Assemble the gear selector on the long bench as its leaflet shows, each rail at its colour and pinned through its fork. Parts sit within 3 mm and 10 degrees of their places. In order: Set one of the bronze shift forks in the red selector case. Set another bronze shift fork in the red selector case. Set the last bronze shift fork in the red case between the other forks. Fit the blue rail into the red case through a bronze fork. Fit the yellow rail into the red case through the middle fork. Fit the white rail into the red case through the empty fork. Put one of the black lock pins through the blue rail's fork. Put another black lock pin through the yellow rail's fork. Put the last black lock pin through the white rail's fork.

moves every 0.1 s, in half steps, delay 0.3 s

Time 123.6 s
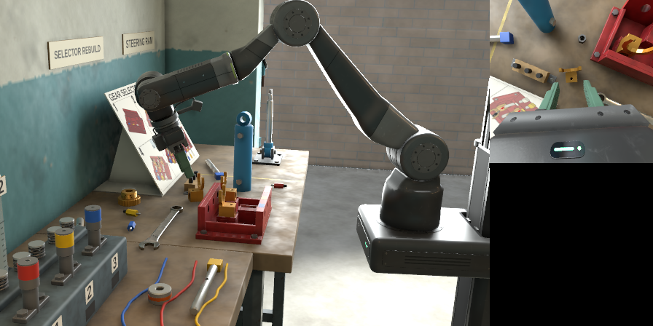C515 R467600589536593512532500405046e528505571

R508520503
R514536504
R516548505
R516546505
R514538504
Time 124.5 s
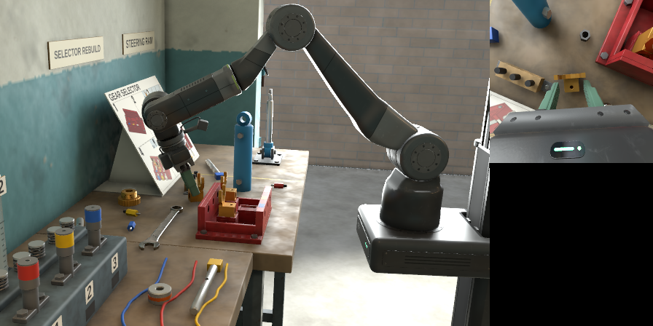C515 R471613591536593512532500405046e526507571

R502498501499500502460
R502498501500500500460
R503498499500500500460
hold
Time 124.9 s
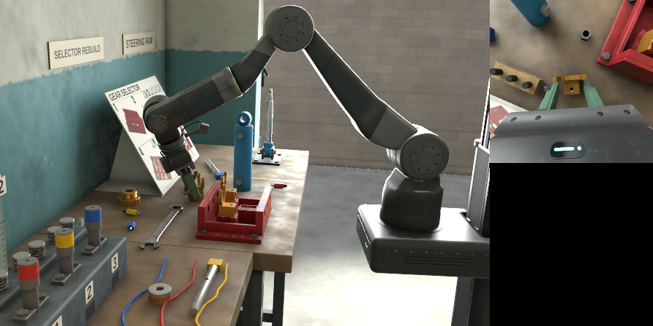C515 R471615591536593512532500405046e525508572

R500498500500500500471
hold
hold
R503498499
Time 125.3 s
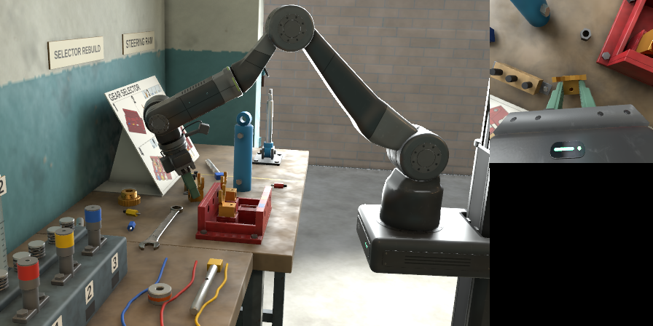C515 R471615591536593512532500405028e525507572

hold
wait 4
R502490501
R502480501
R502466501500498500500
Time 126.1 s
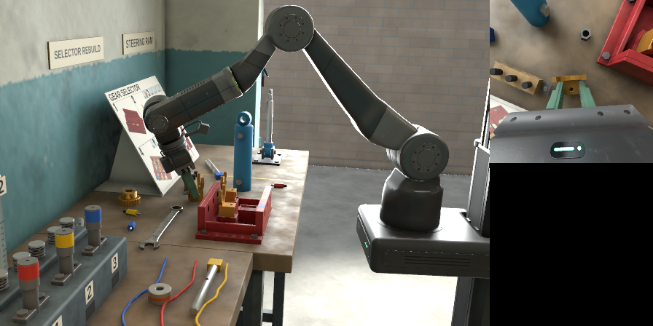C515 R471615591536593512532500405028e525508572

R503454499500494500500
R506442494500476500500
R508436491500458500500
R512438489500446500500
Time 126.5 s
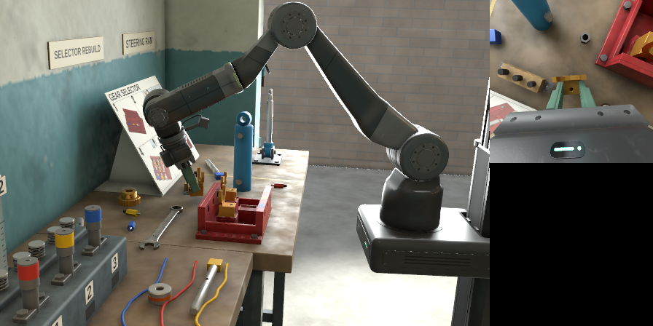C515 R471610591536593512533500406028e527506572

R514446485500440500500
R517450480500438500500
R521454478500438500500
R526460474500440500500
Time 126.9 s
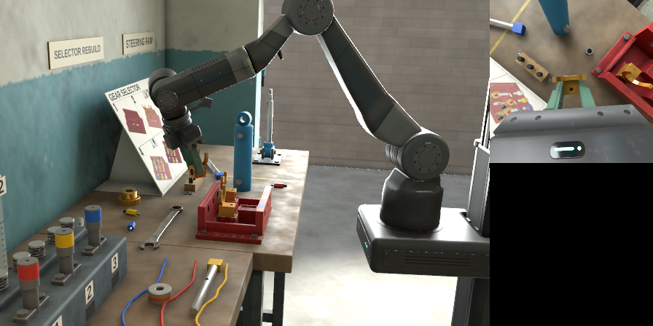C515 R473597589529593523563500422028e535498569

R528464471500440500500
R530468467500438500500
R533474464500438500500
R534480462500440500500
